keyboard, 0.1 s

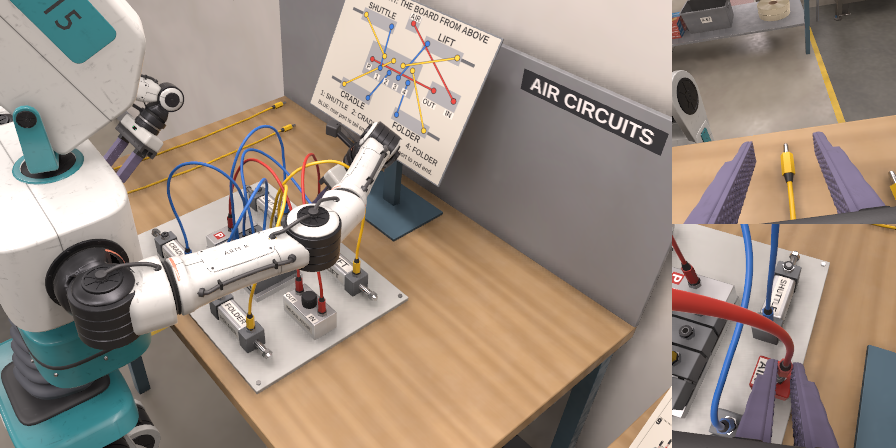R -27 892 1151, -43 82 37, 66 1 75, 14. L -553 953 1298, -61 63 -49, -63 0 78, 61. Base. Camera 1000, 0 64 77, 100 0 0

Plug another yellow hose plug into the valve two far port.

R> a1 f6 s1 x14 L> a1 f9 s1 x34
